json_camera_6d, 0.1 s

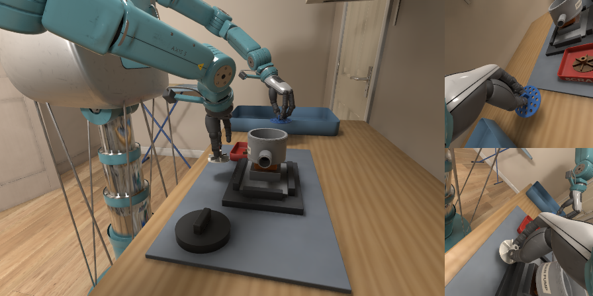R -9 3 599, 2 94 35, 21 -34 92, 47, tips 15 28 125, 16 54 126, 5 127 121. L 202 -112 834, 9 96 27, -62 -16 77, 0, tips 15 -38 124, 22 -54 125, 4 -54 125. Base. Camera 298, -2 -94 -35
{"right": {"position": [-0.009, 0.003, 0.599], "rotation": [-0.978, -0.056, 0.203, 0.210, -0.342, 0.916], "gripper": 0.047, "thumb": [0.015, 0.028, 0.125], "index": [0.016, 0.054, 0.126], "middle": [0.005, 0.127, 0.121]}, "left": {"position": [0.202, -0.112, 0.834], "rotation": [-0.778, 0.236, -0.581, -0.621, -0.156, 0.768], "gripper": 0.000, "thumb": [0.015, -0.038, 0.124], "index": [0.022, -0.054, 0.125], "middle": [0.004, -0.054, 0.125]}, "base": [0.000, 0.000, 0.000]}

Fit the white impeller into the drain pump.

{"right": {"position": [-0.010, -0.043, 0.582], "rotation": [-0.861, -0.163, 0.482, 0.509, -0.313, 0.802], "gripper": 0.032, "thumb": [0.015, 0.031, 0.124], "index": [0.017, 0.051, 0.125], "middle": [0.005, 0.127, 0.121]}, "left": {"position": [0.194, -0.118, 0.827], "rotation": [-0.778, 0.237, -0.581, -0.621, -0.156, 0.768], "gripper": 0.000, "thumb": [0.017, -0.058, 0.117], "index": [0.020, -0.043, 0.120], "middle": [0.005, -0.046, 0.122]}, "base": [0.000, 0.000, 0.000]}
